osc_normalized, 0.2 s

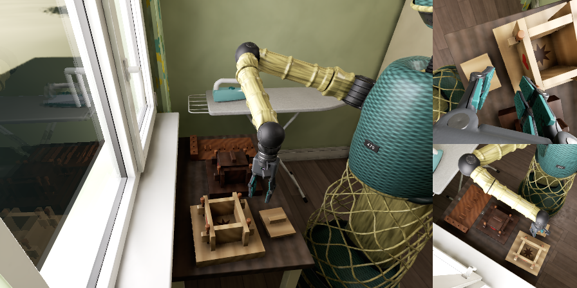R 644 -30 915, 10 9 -99, 69 -73 0, 50. Camera 1026 526 1557, -29 -78 -55, -94 35 1

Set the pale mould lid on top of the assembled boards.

[-0.111, 0.044, -0.029, 0.055, -0.088, -0.308, 0.11]
